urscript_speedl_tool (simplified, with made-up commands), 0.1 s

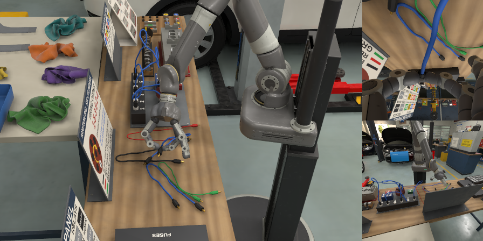R -39 1041 1220, -11 78 -62, 99 0 -17, 9, tips 0 -18 158, 30 95 176, 0 14 160, -30 94 176. Base. Camera 1171, 2 60 80, 100 -3 0

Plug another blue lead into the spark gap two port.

speedl(in_tool([-0.061, 0.075, -0.135, -0.40, 0.27, -0.51]), a=5)
rq_move(255)
set_thumb([0.000, 0.000, 0.000])
set_index([0.000, 0.000, 0.000])
set_middle([0.000, 0.000, 0.000])
set_ring([0.000, 0.000, 0.000])
set_base([0.000, 0.000, 0.00])
